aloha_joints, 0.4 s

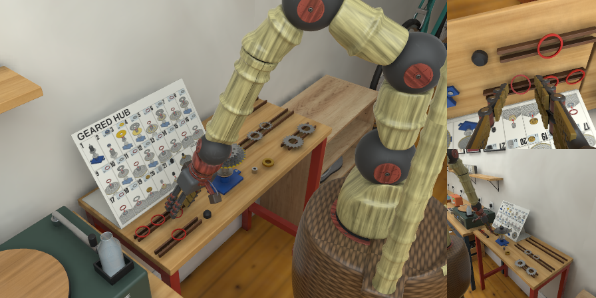R joints -11 -2 53 106 70 -8 -35, 533 64 50, 43 -5 -90, 40 91 14, 48. Torso joints 209. Base. Camera 55 821 919, 33 -73 -60, -91 -41 -1
[-0.197, -0.027, 0.931, 1.856, 1.217, -0.140, -0.604, 0.36, 0.209, 0.000, 0.000, 0.000]

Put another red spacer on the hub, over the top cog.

[-0.218, -0.058, 0.985, 1.828, 1.265, -0.178, -0.503, 0.36, 0.209, 0.000, 0.000, 0.000]
